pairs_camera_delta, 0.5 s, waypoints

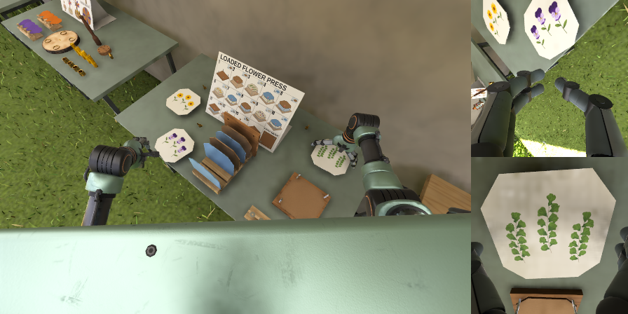R 438 -7 856, 0 45 89, 83 50 -26, 126, tips 0 -96 131, 12 95 133, -12 95 133. L -336 -22 694, -14 -13 98, -3 99 13, 14, tips 0 16 146, 12 -15 147, -12 -15 147. Base. Camera 803, 0 -45 -89

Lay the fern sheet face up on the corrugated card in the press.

R: position x=+0 y=+5 z=+8 rotation rx=+0.4 ry=+0.0 rz=+0.0 thumb thumb_x=+0 thumb_y=+6 thumb_z=+5 index index_x=+0 index_y=-5 index_z=+3 middle middle_x=+0 middle_y=-5 middle_z=+3 | L: position x=+0 y=+0 z=+0 grip=+1 index index_x=+0 index_y=+1 index_z=+0 middle middle_x=+0 middle_y=+1 middle_z=+0 | base forward=+0 left=+0 turn_left=+0.0
